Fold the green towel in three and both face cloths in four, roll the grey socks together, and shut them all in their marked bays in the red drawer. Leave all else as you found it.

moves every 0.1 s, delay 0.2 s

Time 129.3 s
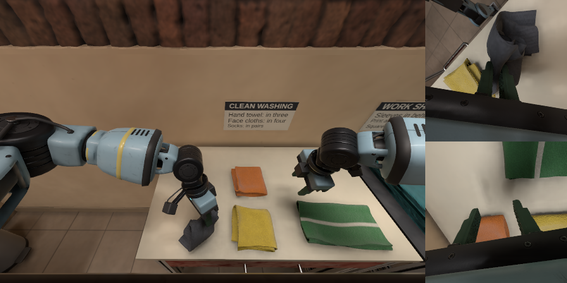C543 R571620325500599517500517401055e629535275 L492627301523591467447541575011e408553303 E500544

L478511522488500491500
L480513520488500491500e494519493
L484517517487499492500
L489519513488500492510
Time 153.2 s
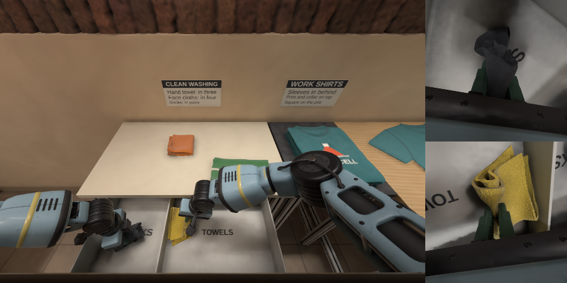C543 R476670314469595500405469500010e557576302 L416673298500600500472500596022e369565270 E500544

R506505501500500497509 L500501497500500500540
R505501500500500497500 L499498499500500500527
R505500500500500497519 L500497500500500500535
R504499500500500497500 L500496501
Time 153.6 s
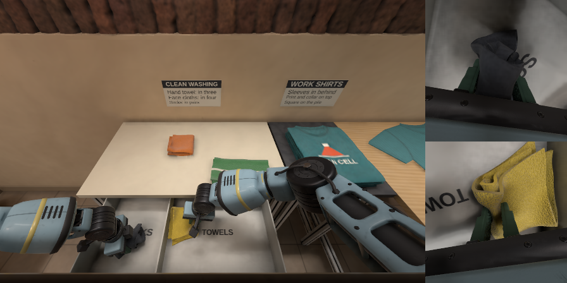C543 R480676314475597500403475500025e556578301 L417677295500600500472500596053e370567270 E500544

R504499500 L500496500
R502500500500500499500 L500497500
hold
R500500500
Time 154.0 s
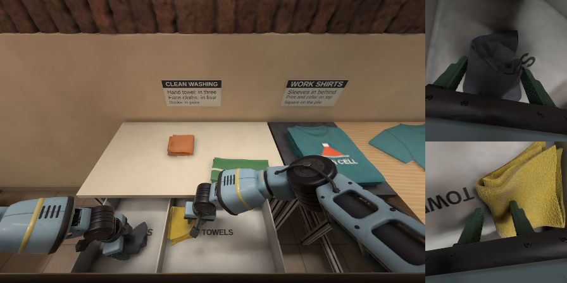C543 R482676314478598500402478500044e556578301 L417676295500600500472500596088e369566270 E500544

hold
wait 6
R501483499500500497500e498484506 L500481500500500500503
R502466498500500494500 L500462500500500500505
R503457499501499493500 L500453501
